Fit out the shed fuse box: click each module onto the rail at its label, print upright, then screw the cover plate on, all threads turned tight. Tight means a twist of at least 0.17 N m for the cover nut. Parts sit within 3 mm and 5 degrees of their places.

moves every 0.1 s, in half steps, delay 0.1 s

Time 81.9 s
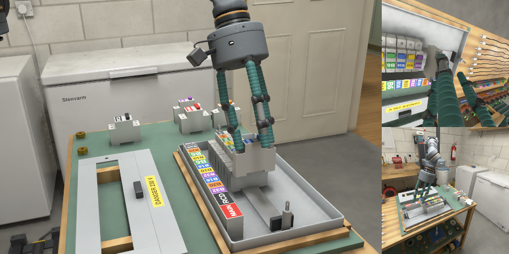C524 R527573396516591461594473477053e460485432

R500530502
hold
hold
hold
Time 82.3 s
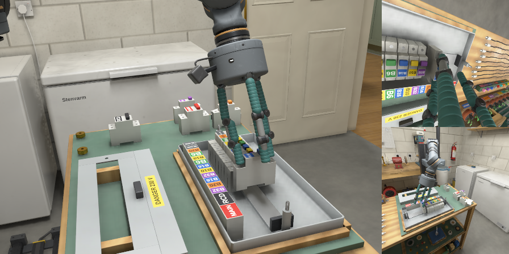C524 R527577397517591461594473477053e460487432

hold
R499512508
R496524514
R494526513
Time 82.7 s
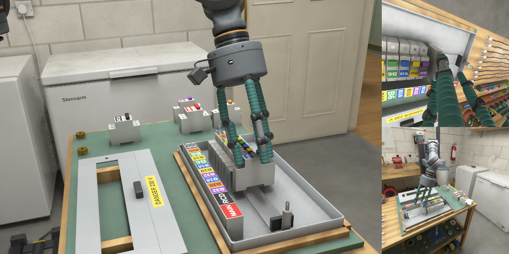C524 R527580398517591462594473477053e461488433

R497522506
R500520502
R500520500
R500526500
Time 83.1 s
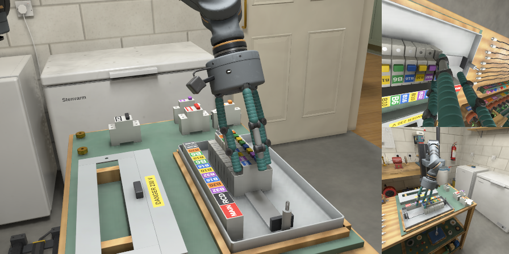C524 R526583399517591461593472477053e461490434

R500534500
hold
hold
R500518500502500500513
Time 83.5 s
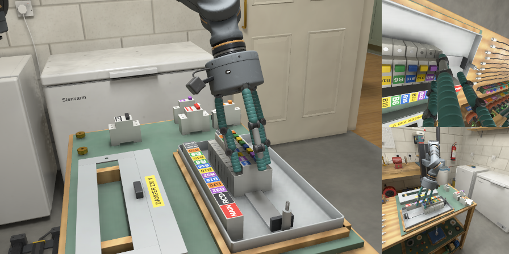C524 R526583399517590461594472478053e461491434

R500502502500500500500
R499480508
R499456522
R493454556500500498500
